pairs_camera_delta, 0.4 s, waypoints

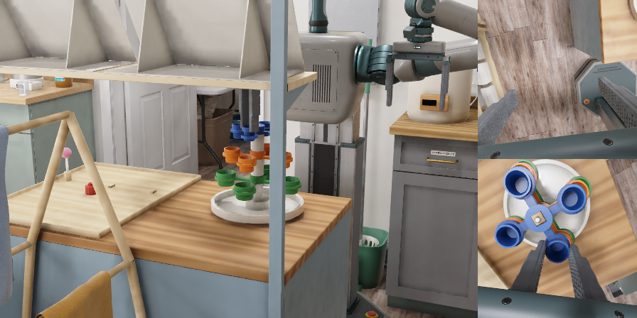R 28 -87 1750, 1 97 24, 48 21 -85, 36. L 475 -150 1784, 0 97 26, -91 -10 40, 128. Base. Camera 618, 0 -97 -26

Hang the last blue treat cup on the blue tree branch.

R: position x=+0 y=+10 z=+3 grip=-36 | L: position x=+0 y=+0 z=+0 rotation rx=+0.0 ry=+0.0 rz=-0.1 | base forward=+0 left=+0 turn_left=+0.0
